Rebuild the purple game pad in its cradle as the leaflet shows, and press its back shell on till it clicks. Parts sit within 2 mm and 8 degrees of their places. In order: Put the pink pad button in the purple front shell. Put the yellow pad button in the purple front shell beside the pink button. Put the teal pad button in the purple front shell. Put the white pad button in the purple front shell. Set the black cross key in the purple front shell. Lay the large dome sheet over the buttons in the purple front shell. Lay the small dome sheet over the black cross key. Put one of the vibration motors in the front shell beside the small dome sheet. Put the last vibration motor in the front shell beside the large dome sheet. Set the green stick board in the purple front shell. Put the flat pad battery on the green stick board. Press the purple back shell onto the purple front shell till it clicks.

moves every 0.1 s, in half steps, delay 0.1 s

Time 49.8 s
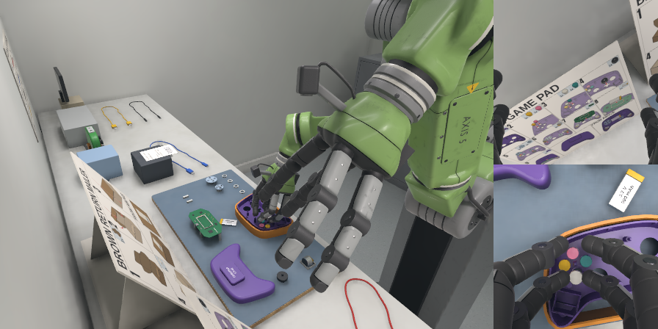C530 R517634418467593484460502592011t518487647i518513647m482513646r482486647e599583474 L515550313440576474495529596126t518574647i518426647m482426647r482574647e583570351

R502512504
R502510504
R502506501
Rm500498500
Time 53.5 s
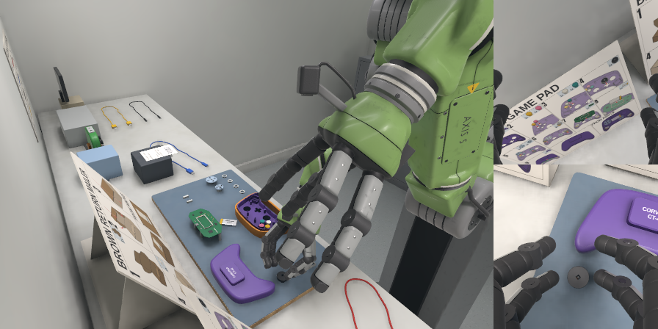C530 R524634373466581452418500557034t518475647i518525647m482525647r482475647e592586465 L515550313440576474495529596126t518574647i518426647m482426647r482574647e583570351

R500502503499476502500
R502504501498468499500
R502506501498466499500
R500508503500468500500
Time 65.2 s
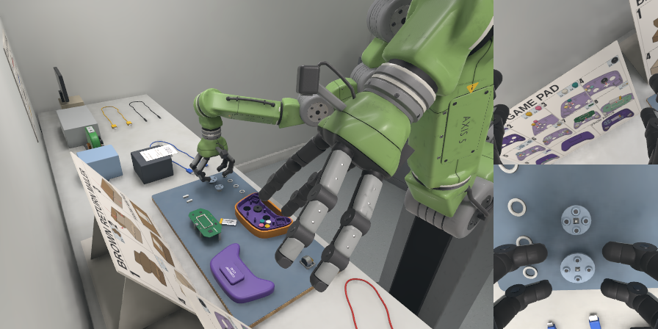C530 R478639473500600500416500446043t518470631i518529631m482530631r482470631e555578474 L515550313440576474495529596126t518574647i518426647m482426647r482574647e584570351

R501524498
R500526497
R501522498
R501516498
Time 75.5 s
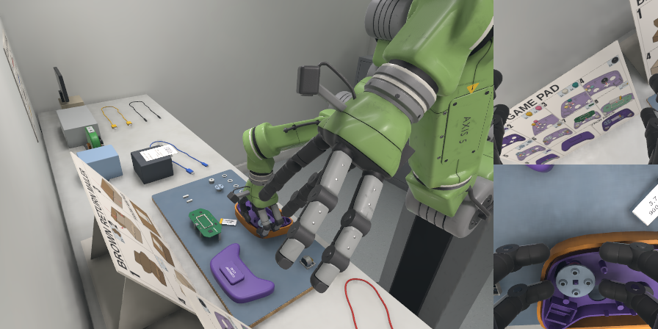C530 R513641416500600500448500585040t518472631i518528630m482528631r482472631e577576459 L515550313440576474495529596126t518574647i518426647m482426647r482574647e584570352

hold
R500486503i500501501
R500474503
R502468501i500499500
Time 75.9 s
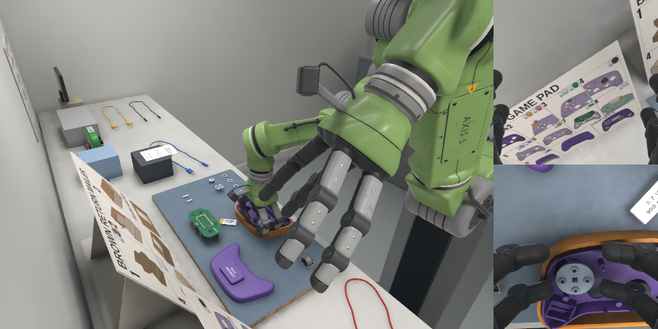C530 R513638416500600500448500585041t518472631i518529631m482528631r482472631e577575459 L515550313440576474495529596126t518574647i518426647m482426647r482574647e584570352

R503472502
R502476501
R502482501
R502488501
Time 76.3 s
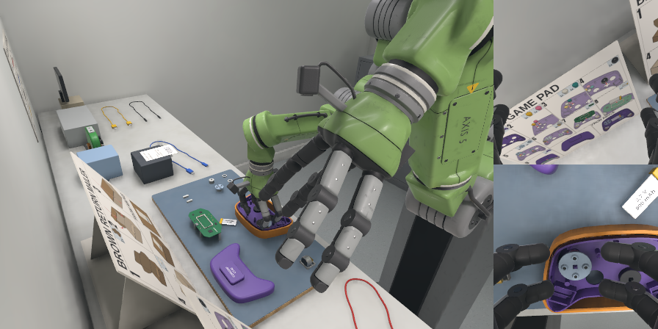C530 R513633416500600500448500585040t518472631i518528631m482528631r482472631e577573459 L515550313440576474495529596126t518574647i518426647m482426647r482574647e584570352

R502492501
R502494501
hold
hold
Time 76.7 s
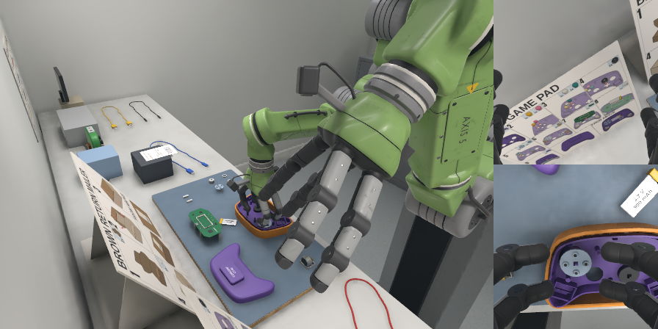C530 R513632416500600500448500585040t518472631i518528631m482528631r482472631e577573459 L515550313440576474495529596126t518574647i518426647m482426647r482574647e584570352

hold
Rt500495506i500505506m500505506r500495506
Rt500483513i500519514m500519514r500480514
Rt500466516i500536516m500535516r500464516
Rt500465511i500539510m500539510r500461510
Rt500473503
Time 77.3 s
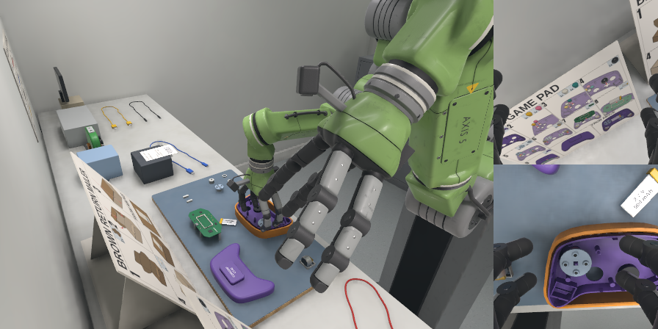C530 R513632416500600500448500585105t518441648i518561648m482561648r482438648e577573459 L515550313440576474495529596126t518574647i518426647m482426647r482574647e584570352

Rt500485499i500513499m500513499r500488499
hold
hold
R496490505499502502500t500503500i500497500m500498500r500502500
R493482510t500510500i500492500m500492500r500508500
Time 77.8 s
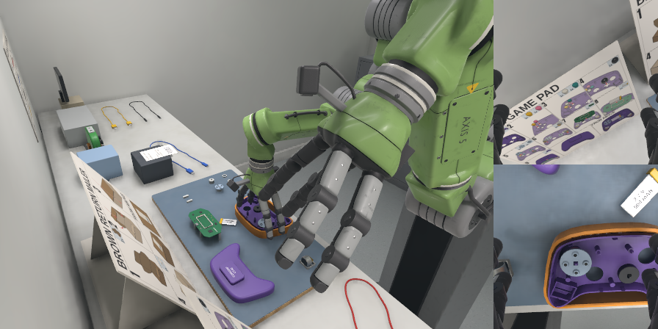C530 R513632416500600500448500586126t518427647i518573647m482573647r482427647e577572459 L515550313440576474495529596126t518574647i518426647m482426647r482574647e584570352

R485486514496500505500t500512500i500488500m500489500r500512500
R478492521495500506500t500510499i500489499m500489499r500511499
R471496526496502509500t500507499i500489499m500490499r500511499
R467498528495504511500t500505500i500489500m500489500r500511500
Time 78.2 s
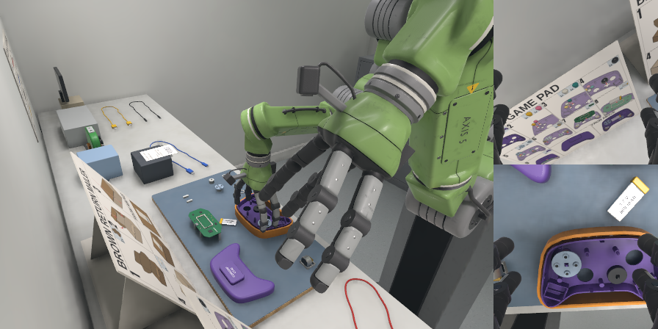C530 R508630420495600497449500586103t518440647i518559646m482560647r482441646e577573461 L515550313440576474495529596126t518574647i518426647m482426647r482574647e584570352

R467498528493504510500t500505500i500488500m500488500r500512500
R469498529495502511500t500506500i500487500m500488500r500513500
R469496529495502511500t500507500i500488500m500488500r500512500
R470498530495502511500t500508500i500488500m500488500r500512500
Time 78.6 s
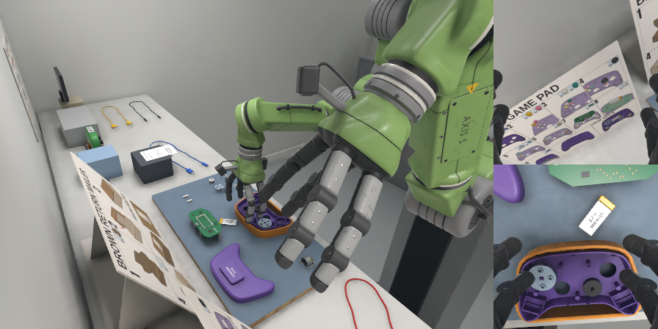C530 R501630425489599493451500587084t518446647i518546646m482547647r482454646e577574464 L515550313440576474495529596126t518574647i518426647m482426647r482574647e584570352

R471498533495502511500t500509500i500488500m500488500r500512500
R474498533495502511500t500509500i500488500m500488500r500512500
R475496534495502511500t500509500i500488500m500488500r500512500
R477498535495502511500t500510500i500495500m500495500r500505500
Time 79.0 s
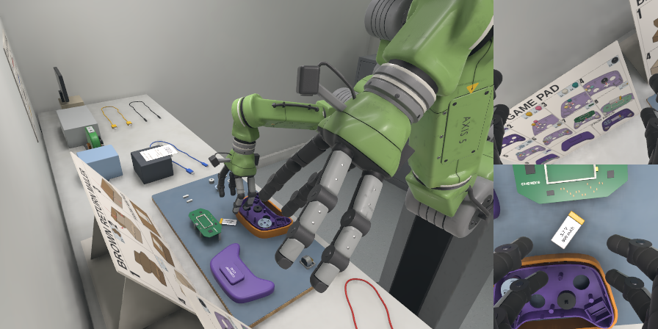C530 R494629431481598489452500588060t518457647i518533647m482534647r482468647e578576467 L515550313440576474495529596126t518574647i518426647m482426647r482574647e584570352

R479498536495504511500t500512500i500495500m500495500r500505500
R480498535495504511500t500512500m500497500
R481498536495502511500t500502499i500495499m500495499r500505499
R482498539496502512500t500502499i500493499m500492499r500506499e511518513 Le500500500
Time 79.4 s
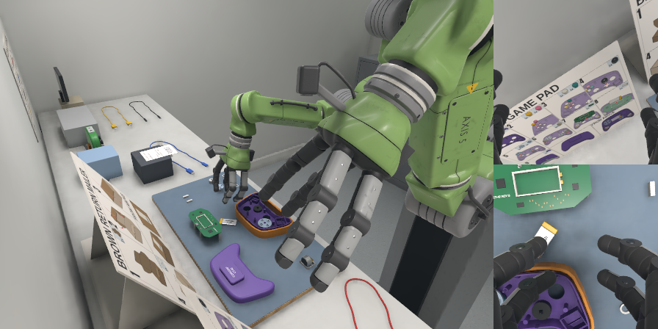C530 R489629438473595486454501589040t518471647i518527647m482527647r482474647e580578469 L515550313440576474495529596126t518574647i518426647m482426647r482574647e584570352

R486498539496502512500t500501500i500500501m500499500r500501500
R488498541495502511500t500506499i500497499m500497499r500503499
R488496541495504511500t500501501i500503501m500503501r500497501
R488498543495504511500i500501500m500501500r500499500
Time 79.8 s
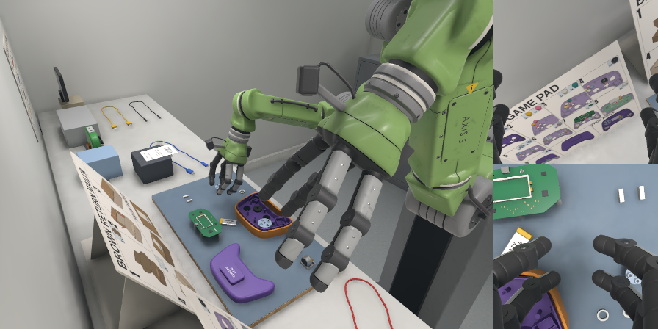C530 R485628447465592482455500589034t518473646i518523646m482523646r482477646e583581472 L515550313440576474495529596126t518574647i518426647m482426647r482574647e584569352

R491498543495502511500t500501501i500503501m500503501r500497501
R491498543495502511500t500502500i500502500
R491498543496502512500
R494500542496502512500
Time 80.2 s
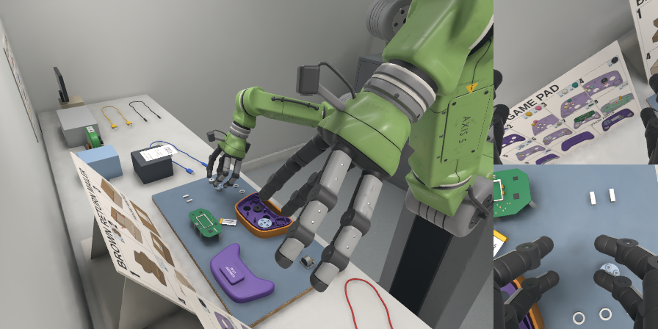C530 R482628457457588479457500590036t518474647i518526647m482526647r482475647e586583474 L515550313440576474495529596126t518574647i518426647m482426647r482574647e584569352

R496512539496502509500
R497522535497502508500
R497526525498502506500
R498524516499502504500
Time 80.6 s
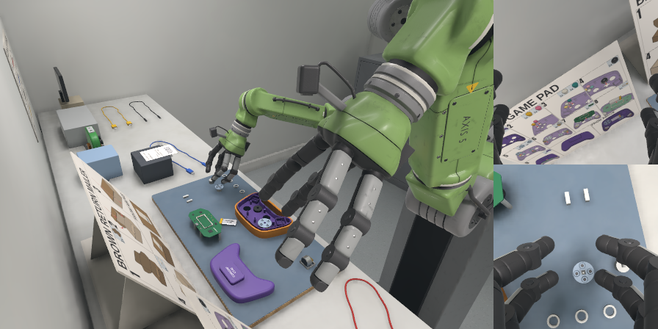C530 R481631464452585478458500591036t518474647i518526647m482526647r482475647e588585476 L515550313440576474495529596126t518574647i518426647m482426647r482574647e584569352

R500512507
hold
hold
hold
hold
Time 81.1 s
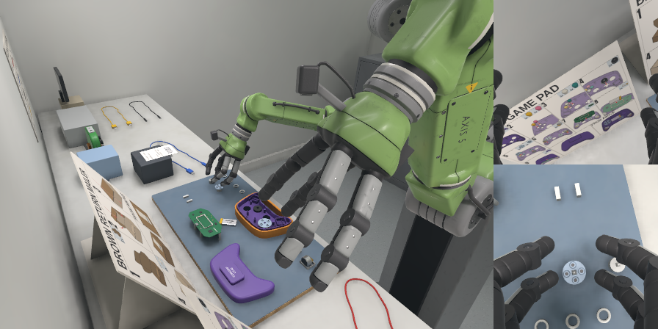C530 R481634465451584478459500591036t518474647i518526647m482526647r482475647e589585476 L515550313440576474495529596126t518574647i518426647m482426647r482574647e584569352

R501504498499502502500
R500510497
R500520497500504500500
R498526499
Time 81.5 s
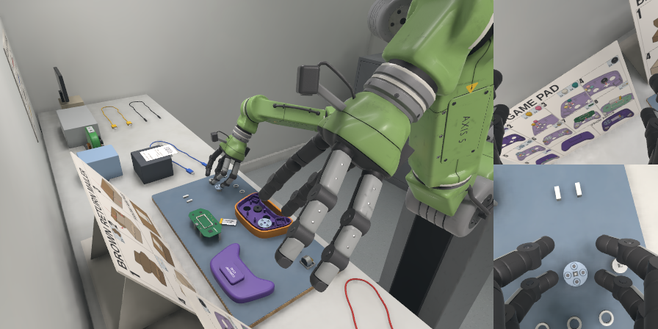C530 R480636465450584478460500592036t518474647i518526647m482526647r482475647e589586476 L515550313440576474495529596126t518574647i518426647m482426647r482574647e584569352

R500526497
R500518500
R502510501
hold
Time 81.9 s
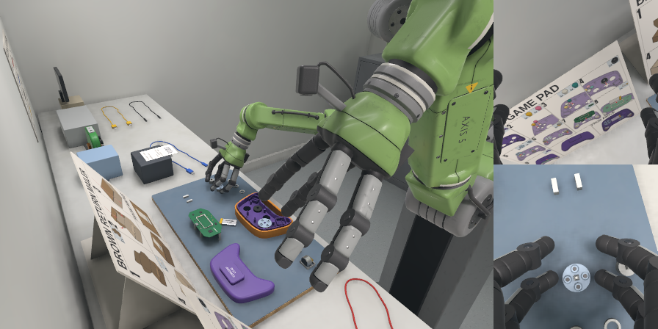C530 R480641464450584479461500592036t518474647i518526647m482526647r482475647e589587475 L515550313440576474495529596126t518574647i518426647m482426647r482574647e584569352

hold
Rt500503500i500497500m500497500r500503500
R502496501t500505500i500495500m500495500r500505500
Rt500505500m500495500
Rt500503499i500496499m500496499r500504499
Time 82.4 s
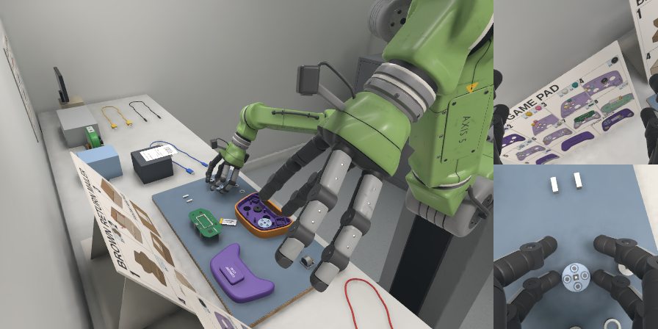C530 R480640464450584479461500592028t518478647i518522647m482522647r482478647e589587475 L515550313440576474495529596126t518574647i518426647m482426647r482574647e584569352

Rt500503499i500496499m500496499r500504499
R502496501t500501500i500499500m500499500r500501500
R502486501
R501474498
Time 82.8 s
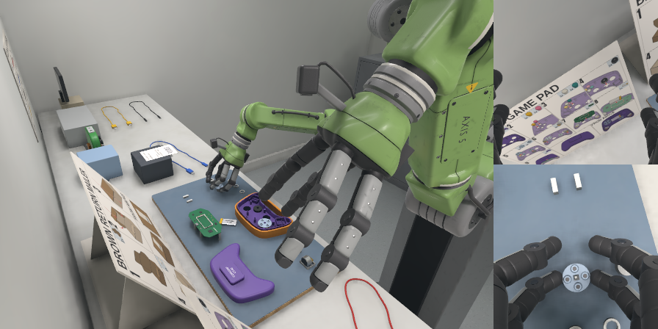C530 R480639464450584479461500592024t518480646i518520646m482521647r482479647e589587475 L515550313440576474495529596126t518574647i518426647m482426647r482574647e584569352

R503464490
R502456480
R504458461m500498500
R507466443
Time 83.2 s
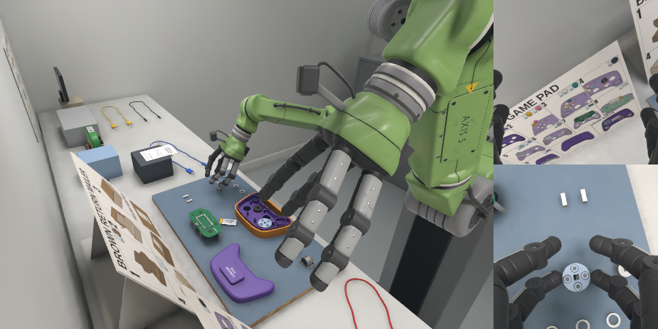C530 R480630458450584479461500592024t518480646i518520646m482521647r482479647e589585475 L515550313440576474495529596126t518574647i518426647m482426647r482574647e584569352

R513480431
R524492426m500498499
R539498432498502499500r500502500
R554498443
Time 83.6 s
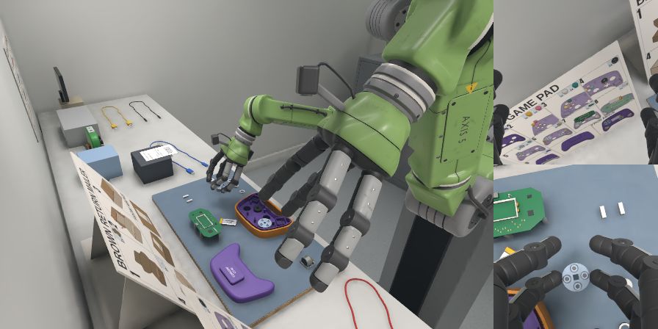C530 R485628444450584479461500592024t518480646i518520646m482520647r482479647e592584473 L515550313440576474495529596126t518574647i518426647m482426647r482574647e584569352

R570500455
R583502464
R587510472r500502499
R580520482
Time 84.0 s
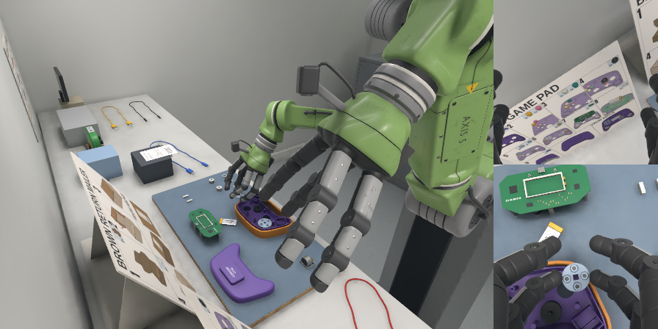C530 R502629436450584479462500592024t518480646i518520646m482521647r482479647e605583477 L515550313440576474495529596126t518574647i518426647m482426647r482574647e584569352

R558524488
R536522494r500502499
R517512497
hold
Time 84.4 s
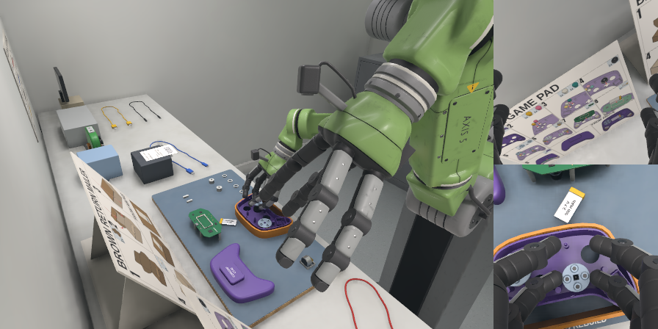C530 R511633434450584479462500592024t518480646i518520646m482521647r482479646e611583480 L515550313440576474495529596126t518574647i518426647m482426647r482574647e584569352

R502500501
hold
hold
R502506501499498502500r500502500
R502514501
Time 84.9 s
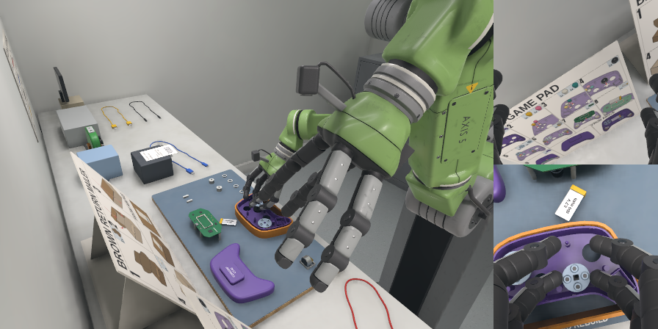C530 R511634434450584479461500592024t518480646i518520646m482521647r482479646e612583480 L515550313440576474495529596126t518574647i518426647m482426647r482574647e584569352

R500514503500498500500
R499508502r500503499
hold
hold
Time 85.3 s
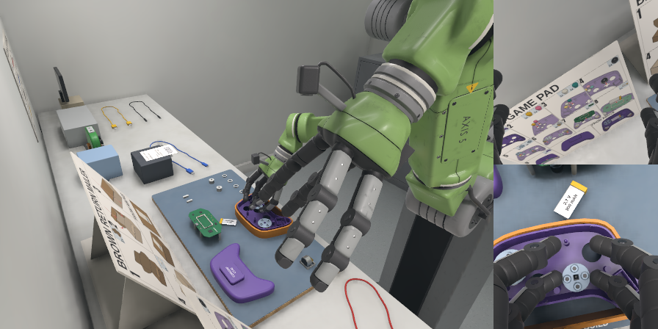C530 R510636434450584478460500592024t518480646i518520646m482521647r482479647e611584480 L515550313440576474495529596126t518574647i518426647m482426647r482574647e584569352

hold
Rt500496500i500504500m500502500r500498500
hold
Rm500502500r500497500
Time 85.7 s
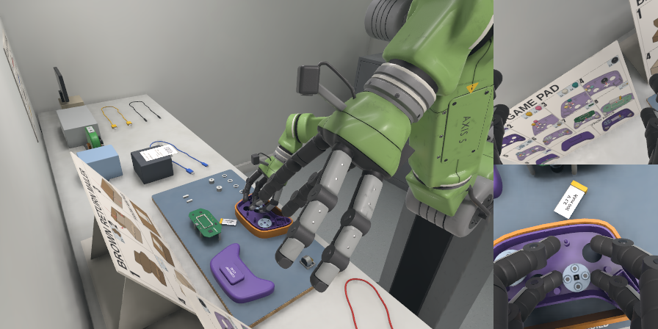C530 R510636434450584478460500592030t518477647i518523646m482522647r482478646e611584480 L515550313440576474495529596126t518574647i518426647m482426647r482574647e584569352

Rm500502500
Rm500502500
Rm500503500r500499500
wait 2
R505486496500492500500t500505500i500496500m500496500r500505500
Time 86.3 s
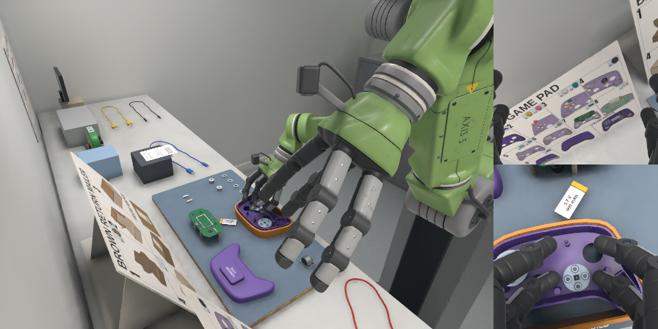C530 R510636434450584478460500592032t518476647i518524646m482524646r482476647e611584480 L515550313440576474495529596126t518574647i518426647m482426647r482574647e584569352

R510472490500484500500
R515462476501470498500i500496500
R520462465502456497500i500497499r500503499
R526476457502444497500t500502499i500497499m500497499r500503499
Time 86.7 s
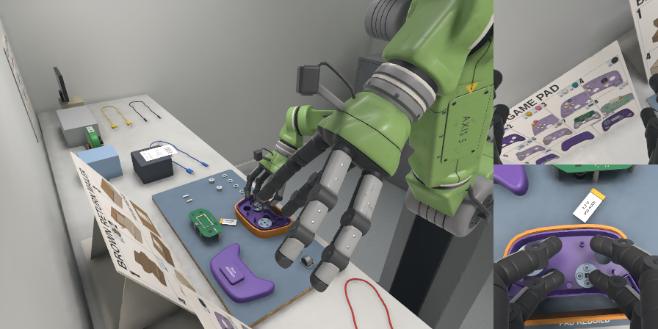C530 R514629427459585467437500578023t518481646i518520646m482520646r482481646e610582480 L515550313440576474495529596126t518574647i518426647m482426647r482574647e584569352

R530492452502438497500t500501500i500499500m500499500r500501500
R530498448502434497500t500502500i500498500m500498500r500502500
R530498448502434497500t500501500
R532500449504434498500t500499501i500500501m500500501r500499501
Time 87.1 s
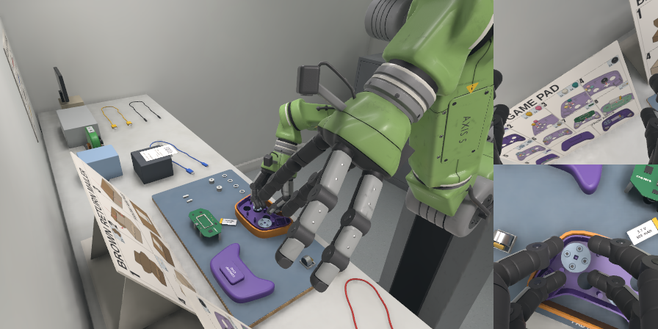C530 R520628417477586455411499545019t518483646i518518646m482518646r482483646e605582477 L515550313440576474495529596126t518574647i518426647m482426647r482574647e584569352

R534500450504432498500
R534498450504432498500t500499500
R534498450504434498500r500499500
R534500450506434499500
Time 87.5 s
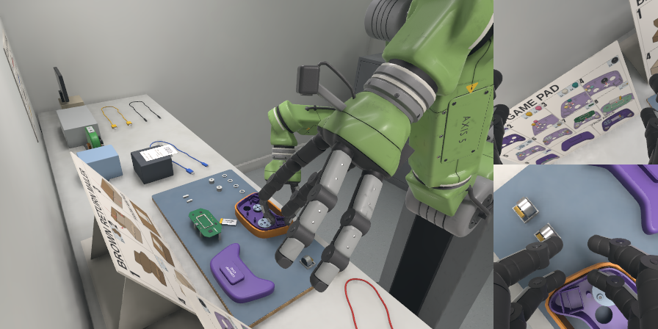C530 R529629404504588453400500491021t518482646i518519647m482519647r482482647e595581472 L515550313440576474495529596126t518574647i518426647m482426647r482574647e584569352

R534500453504436501500
R531498458503442500500
R526502464503450500500
R519512477502464501500
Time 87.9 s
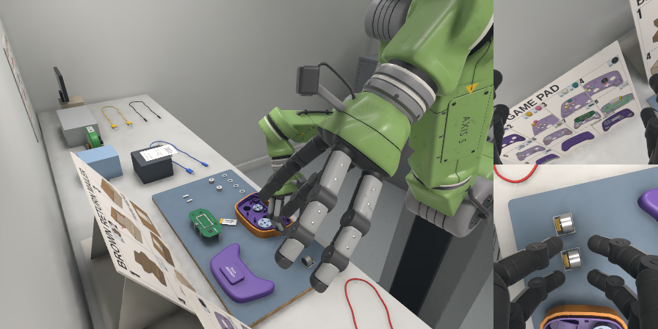C530 R535629396521590461413500451021t518482646i518519647m482519647r482481647e586579465 L515550313440576474495529596126t518574647i518426647m482426647r482574647e584569352

R512522487502478501500
R506516495500490500500
hold
hold
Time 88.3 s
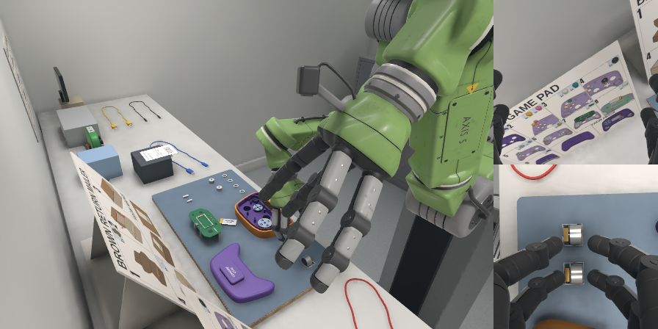C530 R536632394524590463416500445021t518482646i518519647m482519647r482481647e584580463 L515550313440576474495529596126t518574647i518426647m482426647r482574647e584569352

hold
hold
R500512503500498500500
R500526503500496500500
R500528503
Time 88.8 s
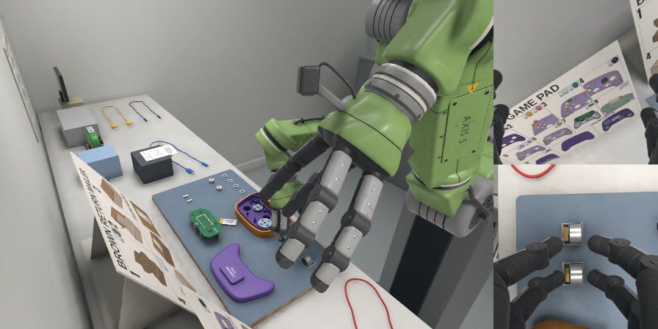C530 R536635395525590464417500444021t518482646i518519647m482519647r482481647e583581463 L515550313440576474495529596126t518574647i518426647m482426647r482574647e584569352

R502522501500498500500
R502514501
R502508501
hold
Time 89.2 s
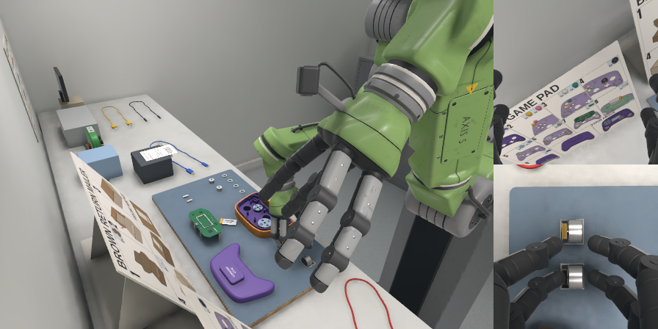C530 R536639394525590464418500443021t518482646i518519647m482519647r482481647e583582463 L515550313440576474495529596126t518574647i518426647m482426647r482574647e584569352

hold
hold
Rt500504500i500494500m500494500r500505500
hold
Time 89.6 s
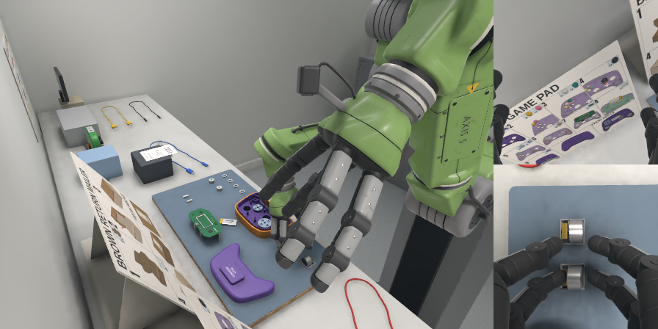C530 R536639394525590464417500444020t518482646i518518647m482518647r482481647e583582463 L515550313440576474495529596126t518574647i518426647m482426647r482574647e584569352

Rt500504501i500494500m500494500r500506500
Rt500501500i500498499m500498499r500503499
Rt500504498i500494497m500493497r500508497
Rt500504498i500494497m500493497r500508497
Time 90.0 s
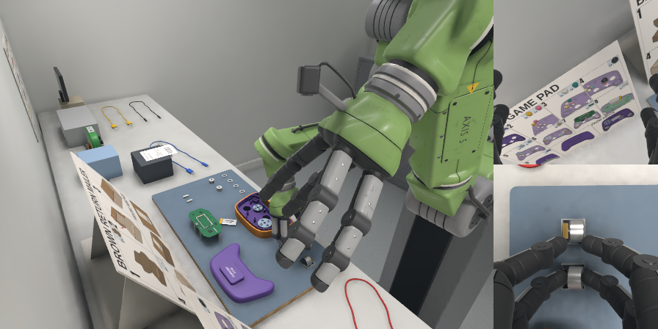C530 R536639395525590464417500444009t518486646i518512646m482513646r482484647e583582463 L515550313440576474495529596126t518574647i518426647m482426647r482574647e584569352

hold
Rr500508497
R500500503
Ri500499500
